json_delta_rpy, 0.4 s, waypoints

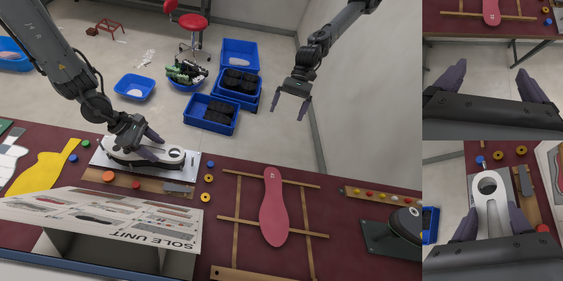R 175 -424 80, 43 51 -75, 76 -65 0, 56. L 268 50 112, 43 -54 -72, -78 -62 0, 94. Base. Camera 539 -516 646, -45 38 -81, 53 84 10

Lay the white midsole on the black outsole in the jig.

{"right": {"position": {"x": -0.5, "y": 0.8, "z": -3.3}, "rotation": {"roll": 0.2, "pitch": -0.1, "yaw": -0.2}, "grip": 0.49}, "left": {"position": {"x": -0.5, "y": 0.3, "z": -0.1}}, "base": {"forward": -0.1, "left": -0.3, "turn_left": 0.0}}
